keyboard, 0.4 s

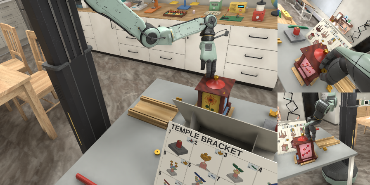R 315 628 964, 0 100 -1, -22 -1 -98, 14, tips 15 40 148, 30 68 148, 10 78 150, -13 51 67. Base. Camera 824, -7 60 80, 99 11 0

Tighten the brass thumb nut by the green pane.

> d1 x14 thumb 3 0 0 middle 0 -1 -1
